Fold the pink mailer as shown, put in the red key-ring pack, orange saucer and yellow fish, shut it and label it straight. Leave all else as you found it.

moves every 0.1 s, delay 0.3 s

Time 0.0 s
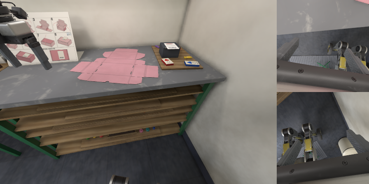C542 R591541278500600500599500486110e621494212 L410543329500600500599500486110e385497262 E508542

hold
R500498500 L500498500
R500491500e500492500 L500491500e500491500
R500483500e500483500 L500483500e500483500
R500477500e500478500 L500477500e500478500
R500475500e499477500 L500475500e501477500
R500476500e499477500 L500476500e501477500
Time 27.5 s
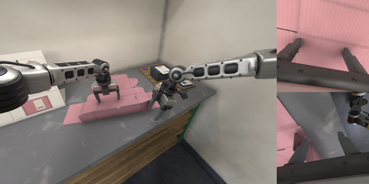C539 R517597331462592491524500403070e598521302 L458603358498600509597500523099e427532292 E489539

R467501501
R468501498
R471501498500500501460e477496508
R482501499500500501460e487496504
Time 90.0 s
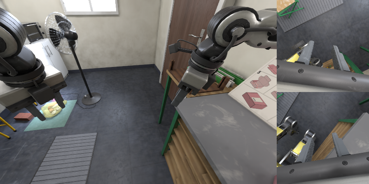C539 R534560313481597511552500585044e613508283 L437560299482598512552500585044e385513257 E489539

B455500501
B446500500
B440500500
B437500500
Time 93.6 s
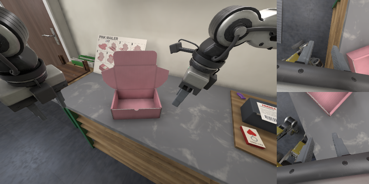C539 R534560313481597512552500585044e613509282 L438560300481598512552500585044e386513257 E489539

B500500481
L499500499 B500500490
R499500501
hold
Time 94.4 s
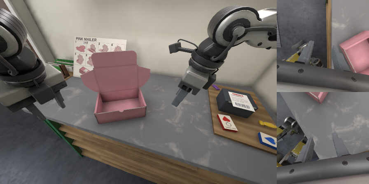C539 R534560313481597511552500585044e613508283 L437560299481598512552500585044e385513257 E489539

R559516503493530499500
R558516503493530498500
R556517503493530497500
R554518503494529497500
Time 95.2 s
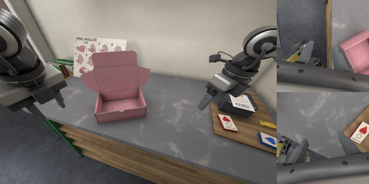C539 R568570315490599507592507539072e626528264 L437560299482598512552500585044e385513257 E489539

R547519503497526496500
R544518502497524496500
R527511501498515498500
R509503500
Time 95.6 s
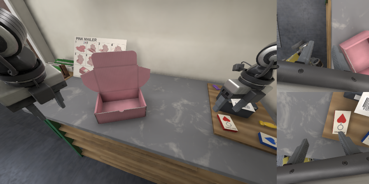C539 R586577316496600503600504504072e629536255 L437560299482598512552500585044e385513257 E489539

hold
hold
hold
R500500501
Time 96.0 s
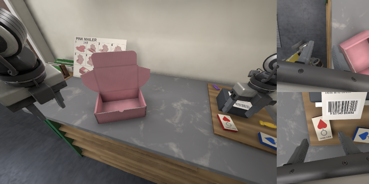C539 R601583317499600500597501476072e629539251 L437560299481598512552500585044e385513257 E489539

R500509501
R501526502
R501535502
R501532501
R500525500
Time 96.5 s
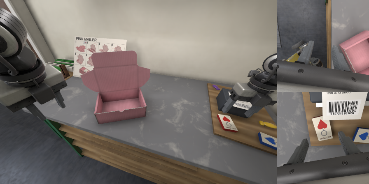C539 R601583317500600500597500476072e629539251 L437560299481598512552500585044e385513257 E489539

R500519500
R500513500
hold
R500501500500500500473
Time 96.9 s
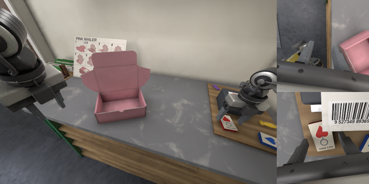C539 R601597317500600500597500476072e629538251 L437560299481598512552500585044e385513257 E489539

hold
hold
hold
hold
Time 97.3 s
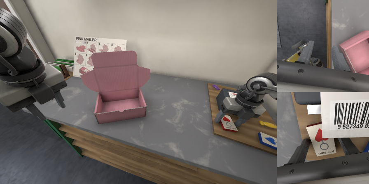C539 R601601317500600500597500476055e629538251 L437560299481598512552500585044e385513257 E489539

R500500500500499500496
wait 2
R499473501
R493449501
R473452504500498500500
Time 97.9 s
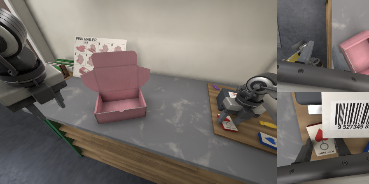C539 R601601317500600500597500477048e629538251 L437560299481598512552500585044e385513257 E489539

R453470508500496499500
R441484510500495500500
R437492510499494501500
R436495510499494501500e479473549
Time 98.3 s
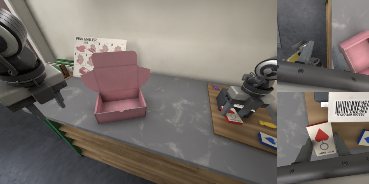C539 R599587318500600501597501477048e629536254 L437560299481598512552500585044e385513257 E489539

R435495511500494500500e474471549
R435495511501494501500e467473548
R435496510500494501500e462477546
R436496511500494501500e455480544
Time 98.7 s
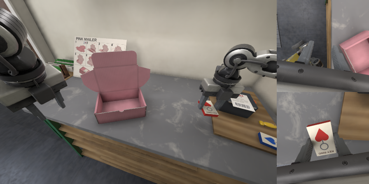C539 R574581322500600500599500486048e623526273 L437560299481598512552500585044e385513257 E489539

R435496511500494501500e450483541
R435498511500494501500
R436499511500494501500
R436499511501494500500
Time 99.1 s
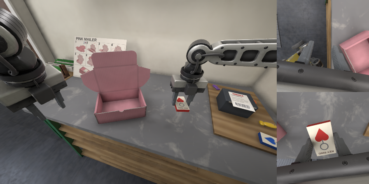C539 R543579327501600500600499496048e606515293 L437560299481598512552500585044e385513257 E489539

R435499511501495500500
R435500511501495501500e439499517
R436500512500494501500e438501511
R436500512500494501500
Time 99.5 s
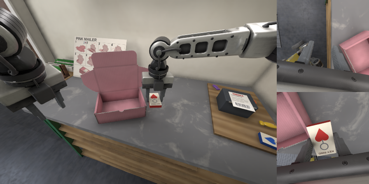C539 R515578331501600500600499505048e582512308 L437560299481598512552500585044e385513257 E489539

R437502511501494501500
R443512510501495501500
R452526510501495501500
R471544507
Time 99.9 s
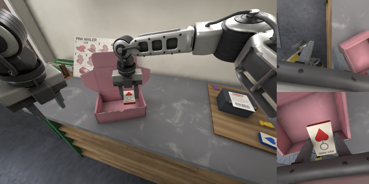C539 R487578336501600499599500513048e555513313 L437560299481598512552500585044e385513257 E489539

R490555504
R501546503
R502528502
R501512501
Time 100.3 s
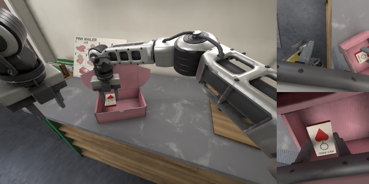C539 R467589339500600499598500519048e533523312 L437560299481598512552500585044e386513257 E489539

hold
hold
hold
hold
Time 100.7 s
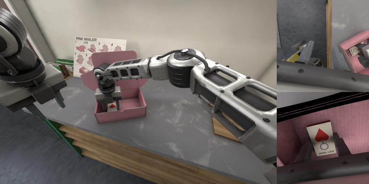C539 R467603339500600500598500519048e532530312 L437560299481598512552500585044e385513257 E489539

R500500500500500500511
hold
hold
hold
R500497500
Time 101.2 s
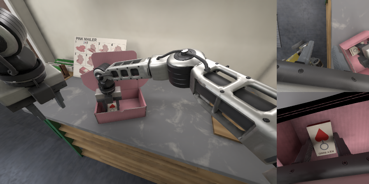C539 R467603339500600500598500519048e532530312 L437560299481598512552500585044e385513257 E489539

R500485500
R500470500
R500454498
R501442495e504465497
R502436494
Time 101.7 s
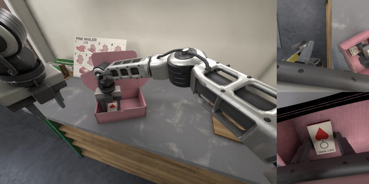C539 R467600339500600500598500519059e533529312 L437560299481598512552500585044e385513257 E489539

R507439494500501499518
R526456498502506498500
R547475502504512498500
R560492505505515498500
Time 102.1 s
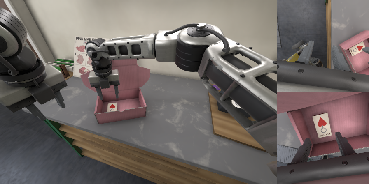C539 R468577338499600501598500519059e535516311 L437560299481598512552500585044e385513257 E489539

R564500506505516498500
R565504506505516498500e557492494
R566504506505516498500e553493490
R566504506505516497500e552496486
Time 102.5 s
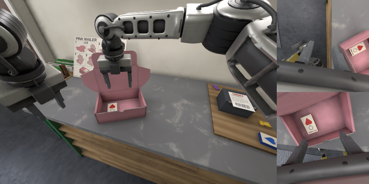C539 R482564338502600505600498507077e552506311 L437560299482598512552500585044e385513257 E489539

R566503506505516497500e550500484
R565503506505516497500e548502481
R565503505505516498500e545505479
R565503505505516498500e544508476
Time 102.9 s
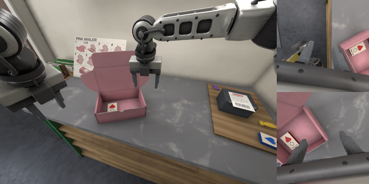C539 R510565340506599512599496483077e576503307 L437560299482598512552500585044e385513257 E489539

R564503505506516497500e540510475
R562503505505514497500e536512475
R561504505504511498500e534515474
R559505505503508499500e531517473
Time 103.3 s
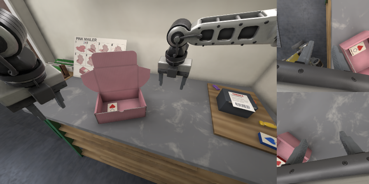C539 R541567343514597518590495457077e596506298 L437560299482598512552500585044e385513257 E489539

R556505504502506499500e527518474
R554504504502505499500e523518475
R553504504
R553505505501502499500
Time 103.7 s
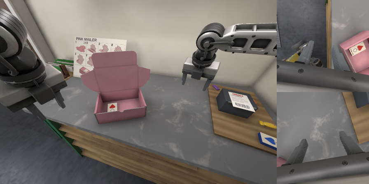C539 R568569345519596521581497442077e612512286 L437560299482598512552500585044e385513257 E489539

R553505504501503499500
R553506504501503500500
R553506504501502500500
R553506504502502499500
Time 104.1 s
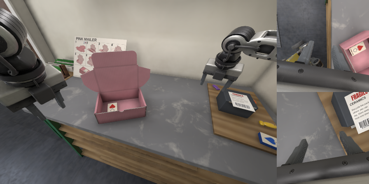C539 R591571347521595522578497438077e621520275 L437560299482598512552500585044e385513257 E489539

R552506504502502499500
R552506504501502499500
R553507504501503500500
R553510504501503500500
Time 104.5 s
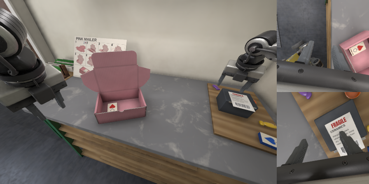C539 R614573349522595523576498435077e625527268 L437560299482598512552500585044e385513257 E489539

R553512504502502499500
R552514505502502499500
R549513504
R530508503501501500500
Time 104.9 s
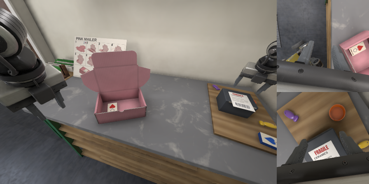C539 R634576350522595523574499432077e626529265 L437560299482598512552500585044e385513257 E489539

R510502502
hold
hold
hold
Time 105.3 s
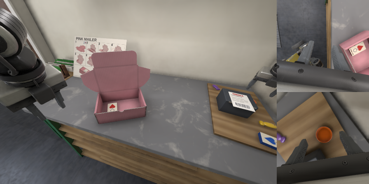C539 R656582351523594524572500431077e625529268 L437560299481598512552500585044e385513257 E489539

hold
R499500500
R498501500
hold
R500500500
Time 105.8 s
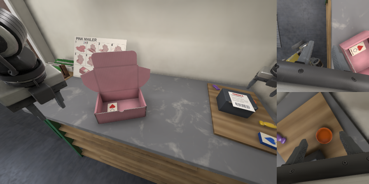C539 R656582352524594525572500431077e625529268 L437560299481598512552500585044e385513257 E489539

hold
hold
R501510500494509506500
R501520500489517512500
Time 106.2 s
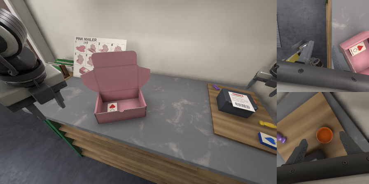C539 R656582352524594525572500431077e625529268 L437560299481598512552500585044e385513257 E489539

R500530501491513510500
R500536500496506505500
R501532499
R500524500
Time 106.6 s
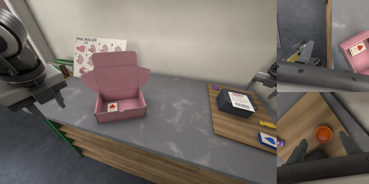C539 R656586352518597514563500422077e621527277 L437560299481598512552500585044e385513257 E489539

R500513501
R500504500500500500474
hold
hold
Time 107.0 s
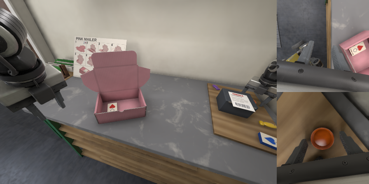C539 R656598352514599510558500419077e618531283 L437560299481598512552500585044e385513257 E489539

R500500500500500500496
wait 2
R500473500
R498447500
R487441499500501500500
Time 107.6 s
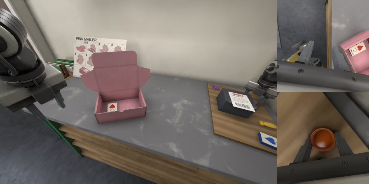C539 R656600352514599510558500419054e617531283 L437560299481598512552500585044e385513257 E489539

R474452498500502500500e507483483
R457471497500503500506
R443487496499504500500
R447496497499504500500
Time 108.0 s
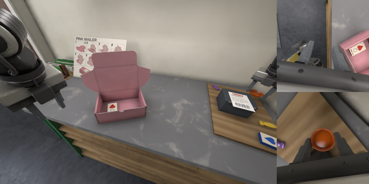C539 R654583352514599510558501419055e619526279 L437560299481598512552500585044e385513257 E489539

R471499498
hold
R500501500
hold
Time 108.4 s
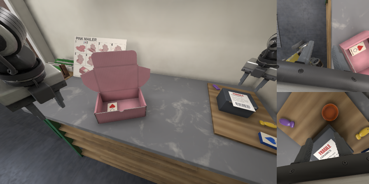C539 R634574350515598509554500416051e622524273 L437559299481598512552500585044e385513257 E489539

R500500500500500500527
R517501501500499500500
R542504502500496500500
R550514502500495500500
